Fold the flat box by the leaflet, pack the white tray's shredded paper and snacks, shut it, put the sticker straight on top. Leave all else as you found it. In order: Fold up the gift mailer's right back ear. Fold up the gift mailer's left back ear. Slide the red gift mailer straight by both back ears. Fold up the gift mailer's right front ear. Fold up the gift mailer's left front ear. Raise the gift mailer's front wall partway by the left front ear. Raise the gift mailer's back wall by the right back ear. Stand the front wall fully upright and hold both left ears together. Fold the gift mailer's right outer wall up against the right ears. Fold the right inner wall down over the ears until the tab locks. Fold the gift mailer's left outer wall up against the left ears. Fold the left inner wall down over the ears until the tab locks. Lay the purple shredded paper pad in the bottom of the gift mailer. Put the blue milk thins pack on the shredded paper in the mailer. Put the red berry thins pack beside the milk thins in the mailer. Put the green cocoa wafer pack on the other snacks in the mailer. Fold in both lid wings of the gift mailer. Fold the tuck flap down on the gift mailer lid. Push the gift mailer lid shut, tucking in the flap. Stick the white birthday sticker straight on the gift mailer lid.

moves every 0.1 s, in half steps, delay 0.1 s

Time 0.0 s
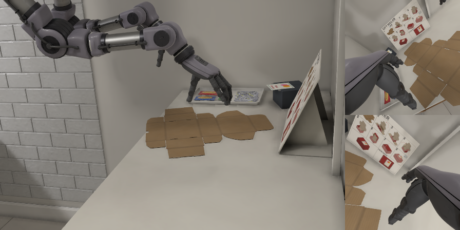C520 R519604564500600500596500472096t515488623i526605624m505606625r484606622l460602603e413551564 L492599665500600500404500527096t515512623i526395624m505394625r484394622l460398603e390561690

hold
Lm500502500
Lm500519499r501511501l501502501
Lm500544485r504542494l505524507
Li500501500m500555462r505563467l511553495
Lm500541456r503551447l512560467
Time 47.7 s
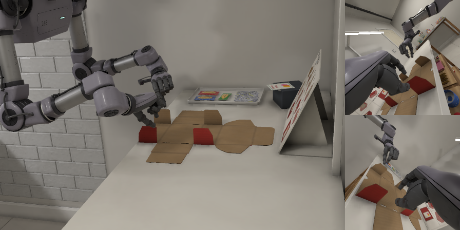C520 R476625586542585531539452579014t515526625i522567626m505544574r489540566l473538559e372609574 L480629642523576439505561579013t515474625i522434625m505456574r489460566l473462559e396609714

R519506471475484524500t500490500i501510500 L498484497519496497500
R516508473476484525500t500489500i501511500 L494488499519496497500
R517508472476484525500t500489500i501511500 L494488499518496495500
R520506472475484524500t500488500i501511500 L496486498518496495500
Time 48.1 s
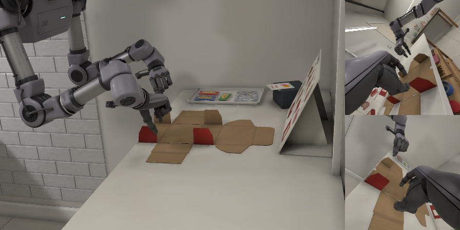C520 R479627579520597517535477591034t515513625i524580626m505544574r489540566l473538559e392605574 L479625642528583453504548587013t515474625i522434625m505456574r489460566l473462559e393611703

R518508473477484523500i501508500 L496486498518498495500
R515514476477486523500 L494490494518498495500
R514524478480488520500 L492496491517498496500
R508548487487492513500 L486512486511498498500
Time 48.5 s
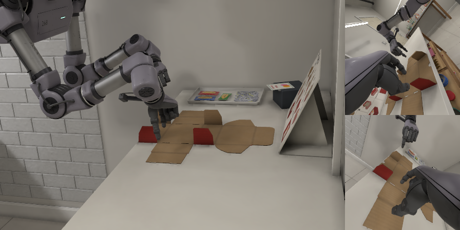C520 R482630573505600504528494596047t515505625i524588626m505544574r489540566l473538559e403601576 L479623642532587463504538592013t515473625i522434625m505456574r489460566l473462559e391610694

R503568493493496507500 L482530481
R497566499497498502500 L484542484503500501500
R498550501 L492544491
R503536501 L499542498
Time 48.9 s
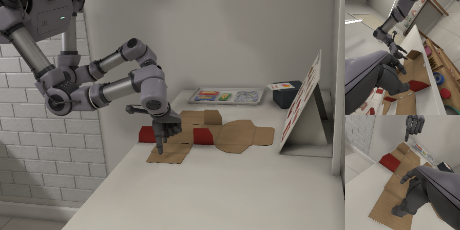C520 R482643572499600500525500597047t515504625i524588626m505544574r489540566l473538559e407600579 L475631639532588466504534594013t515473625i522434625m505456574r489460566l473462559e385609684

R502530499 L501538502
R500518500 L498524501
Rt499503500i499494500m500500499 L498508501
Rt499511500i499486500m500500497r500500497l500500498
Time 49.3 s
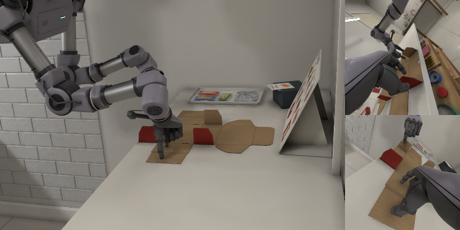C520 R483645572500600500525500597047t516504625i524589626m505544574r489540566l473538559e407599579 L476636639532588466504534594013t515473625i522434625m505456574r489460566l473462559e385609686

Rt500517499i499481499
Rt500515500i499484500m500500497r500500497l500500497 Lt500497500
Rt499512500i499489500m500500497r500500497 Lt500494500i500504501
Rt499505500i500496500m500500497l500500498 L498500501
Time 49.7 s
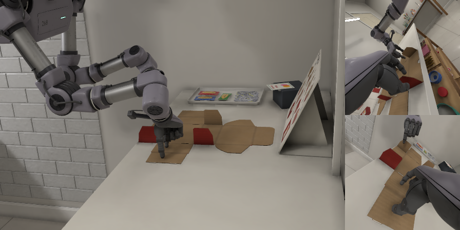C520 R483645572500600500525500597039t516509625i524583626m505544571r489540563l473538557e408599579 L476636639533588466504534594011t515472625i522434625m505456574r489460566l473462559e385609686

Rt499502500i500499500m500500497r500500497l500500498 Lt500494500i499505500
R494520502t499500500i500500501m500500497r500501498l500500498 Lt500495500i499506500
Rt499499500i500501500l500501498 Lt500495500i499507500
Rt499498500i500502500m500499500r500501501l500501500 Lt500495500i499506500
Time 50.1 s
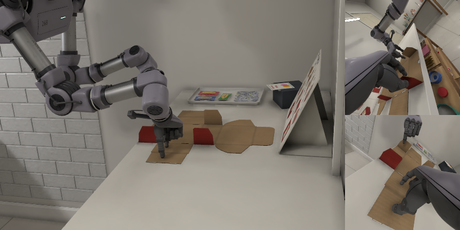C520 R483645572500600500525500597039t516510625i524583626m505544567r489541559l473538554e408599579 L476636638533588466504534594001t515465625i522441626m505456574r489460566l473462559e385609686

Rt499497500i500503500m500500502r500500502 Lt500494499i499508499
Rm500500503r500500503l500500502 Lt500494499
Rt499496500m500500503l500499502 Lt500497499
Ri500504500m500500503r500500502l500499502 Lt501493498i499508497m500500499r500500499l500500499
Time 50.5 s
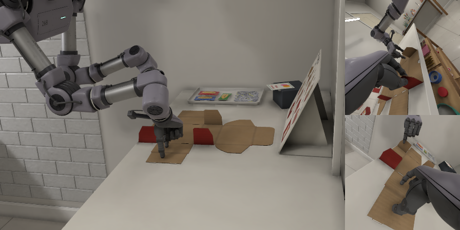C520 R483645572500600500525500597039t516510624i524583625m505544569r489541562l473538555e408599579 L476636639533588466504534594000t515460625i521447626m505456574r489460566l473462559e385609686

Rl500500502 Lt501489496i499512495m500500497r500500497l500500497
Rm500500502r500499502 Lt502488496
Lt502488496i499511495m500500497r500500497
Rl500500501 Lm500500497r500500497l500500498
Lm500500497l500500498
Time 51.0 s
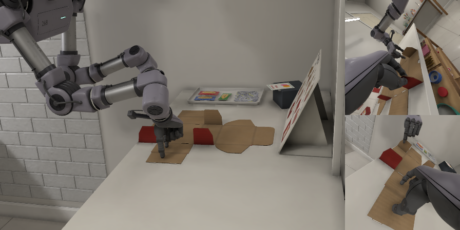C520 R483645572500600500525500597039t516510624i524583625m505544572r489540564l473538557e408599579 L476636639533588466504534594000t514459624i521449625m505456570r489460562l473462556e385609686

L497500502m500500497r500500497l500500498
Lm500500497l500499498
Rm500500501 Lm500500497r500499497l500499498
Rr500500501
Lm500499497r500499498l500499498
L503496501499502503500
L512488499500502507500
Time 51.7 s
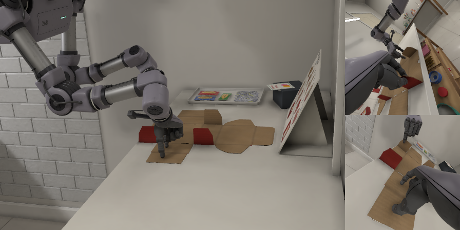C520 R483645572500600500525500597039t516510624i524583625m505544573r489540565l473538558e408600579 L476636639533588466504534594000t514459624i521448625m505456564r488459557l473461552e385609686

L522484497501504509500r500499499l500499499
L527484494502504511500
L527486494501504512500
L528488496499504510500
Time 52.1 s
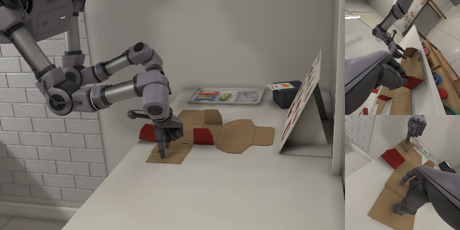C520 R483645572500600500525500597039t517510624i524583625m505544573r489540565l473538558e408599579 L479634638526590466504534594000t515459624i521449625m505455563r488458556l472460551e392610686

L530492494499504510500
L530494494501504512500
L529498493501504512500
L530502494499504510500
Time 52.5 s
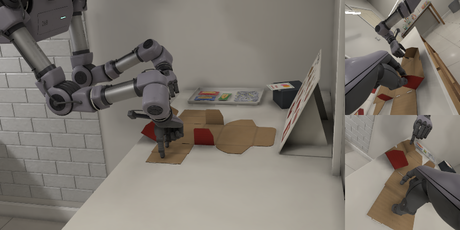C520 R484645572500600500525500597039t517510624i524583625m505544573r489540565l473538558e408600579 L485632636518592466504534594000t515459624i521449625m505455563r488458556l472460551e403610686

L530506494499504510500
L527508494501504512500
L527512494501504512500
L526516495499504510500
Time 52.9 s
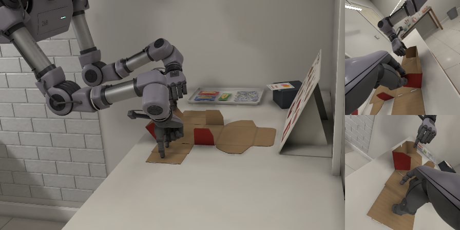C520 R484645572500600500525500597039t517510624i524583625m505544573r489540565l473538558e408600579 L492633634508594465504534594000t514459624i521448625m505455563r488458556l472460551e416608687

L524520496501504509500
L521522496502504511500
L513522498501502509500
L507522500
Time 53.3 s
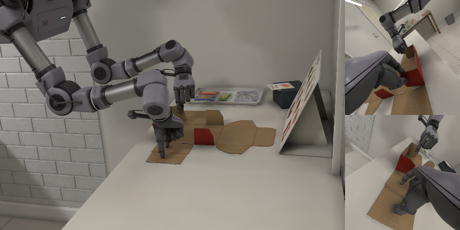C520 R484645572500600500525500597039t517510624i524583625m505544573r489540565l473538558e408600579 L498636633500594466504534594000t514458624i521448626m505455563r488458556l472460551e424606687

L498520501
hold
hold
Lt504492497i499513495
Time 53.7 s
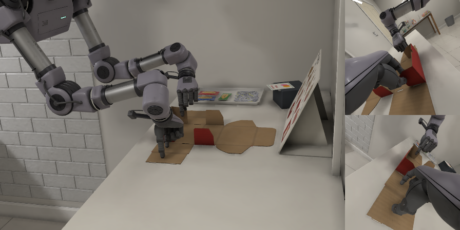C520 R484645572500600500525500597039t517510624i524583625m505544573r489540565l473538558e408600579 L499638632499594466503534594000t514457623i521447626m505455563r488458556l472460551e424605686

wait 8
L492502503t502496499i499507498
L492496503t500499500i500501500
L491492504t500501500i500499500
L491486504
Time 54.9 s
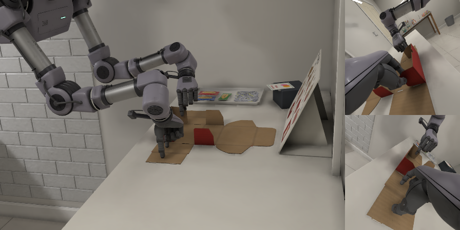C520 R484645572500600500525500597039t517510624i524583625m505544573r489540565l473538558e408600579 L499637632499594466503534594000t513458624i521446626m505455563r488458556l472460551e424605686

L491478504t501501499i500499499
L491472504t500501500
L493466507503498498500t500505500i500495500m500500501
R491514501 L494460509507494496500t501510501i501491500m500501505r500502505l500501504
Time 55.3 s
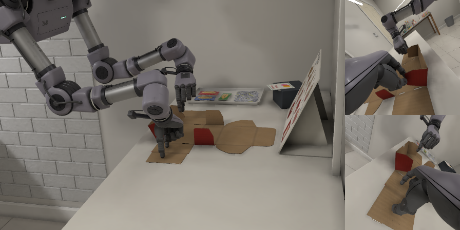C520 R484645572500600500525500597039t517510624i524583625m505544573r489540565l473538558e408600579 L497632633499594466504534594000t514459623i521445626m505455563r488458556l472460551e423606686

R491484501 L496452512511490491500t501513501i501490500m500500506r500501505l501503505
R491448501 L497452514513490487500t501509501m500500506r500501505l501502506
R498420501m500500501r500500501l500499501 L499470510509494492500m500500506r500501506l500501505
R503418498t500498500i500502500 Lm500501505
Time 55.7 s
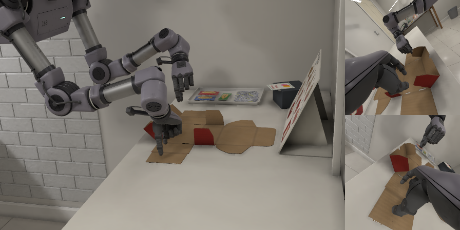C520 R482640572499600500525500597044t515506624i524587625m505544573r489540565l473538558e407600579 L496623636507596473500527596011t515471624i522435626m505456569r488459561l473462556e421606683

R503450501 Lt500501500l500500502
R500484500 L500500500
Lm500500501
hold
